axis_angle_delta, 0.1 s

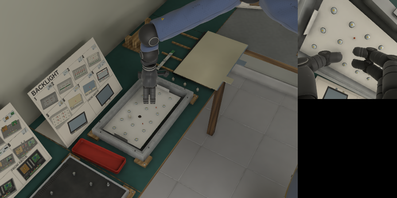R 855 -179 73, -1 0 -100, -53 84 0, 21, tips 0 -23 158, 15 21 160, -15 21 160. Base. Camera 235 790 1304, 37 -57 -74, -84 -54 0

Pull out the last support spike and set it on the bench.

position: 1.8 5.8 -0.1; rotation: -0.01 -0.04 -1.00 16.0; thumb: 0.0 -0.1 0.1; index: 0.0 0.1 0.1; middle: 0.0 0.0 0.0
base: 0.0 0.0 0.0
